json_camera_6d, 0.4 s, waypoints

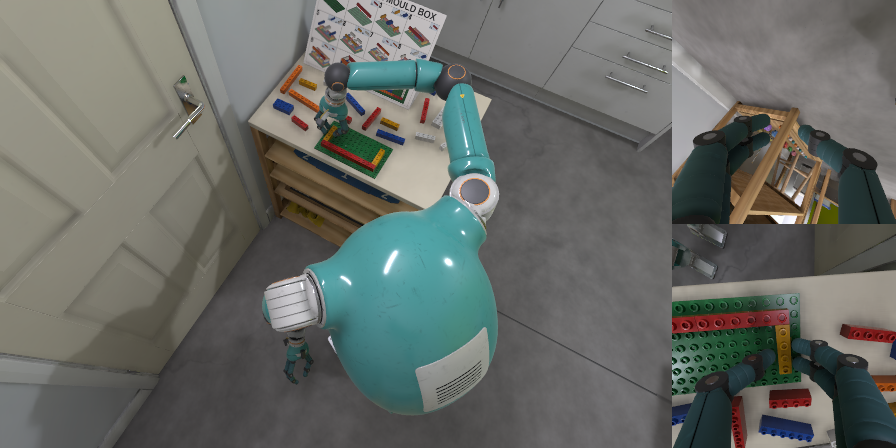R -16 -300 1255, -9 38 92, -85 -51 12, 18, tips 0 -18 144, 12 17 146, -12 17 146. L -137 576 1486, 4 95 31, 78 -22 59, 30, tips 0 24 146, 12 -23 147, -12 -23 147. Base. Camera 1828, 2 -40 -91
{"right": {"position": [-0.016, -0.300, 1.255], "rotation": [-0.514, 0.774, -0.369, -0.853, -0.507, 0.124], "gripper": 0.018, "thumb": [0.000, -0.018, 0.144], "index": [0.012, 0.017, 0.146], "middle": [-0.012, 0.017, 0.146]}, "left": {"position": [-0.137, 0.576, 1.486], "rotation": [-0.627, -0.215, 0.749, 0.778, -0.222, 0.588], "gripper": 0.030, "thumb": [0.000, 0.024, 0.146], "index": [0.012, -0.023, 0.147], "middle": [-0.012, -0.023, 0.147]}, "base": [0.000, 0.000, 0.000]}

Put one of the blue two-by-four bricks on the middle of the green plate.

{"right": {"position": [0.133, -0.339, 1.252], "rotation": [-0.535, 0.764, -0.362, -0.840, -0.527, 0.130], "gripper": 0.042, "thumb": [0.000, -0.031, 0.146], "index": [0.012, 0.029, 0.147], "middle": [-0.012, 0.029, 0.147]}, "left": {"position": [-0.136, 0.576, 1.486], "rotation": [-0.627, -0.214, 0.749, 0.778, -0.223, 0.587], "gripper": 0.030, "thumb": [0.000, 0.024, 0.145], "index": [0.012, -0.023, 0.146], "middle": [-0.012, -0.023, 0.146]}, "base": [0.000, 0.000, 0.000]}
